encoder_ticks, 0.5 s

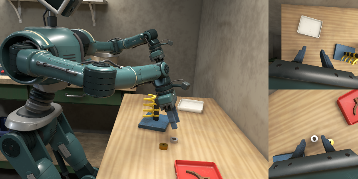R joints 85 24 -90 89 -116 81 75, 560 -79 81, 37 -4 -93, -13 -99 0, 54. L joints 75 71 -59 112 -102 85 31, 487 340 194, 43 -6 -90, -12 -99 0, 48. Torso joints 388. Base. Camera 539 -948 441, -16 95 -27, 98 17 4
3015,2315,1023,3060,733,2975,2900,54,2898,2859,1379,3318,893,3019,2398,48,388,0,0,2048

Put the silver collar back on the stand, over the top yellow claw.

2995,2314,1010,3058,708,2954,2911,54,2898,2859,1379,3318,893,3019,2398,48,388,0,0,2048
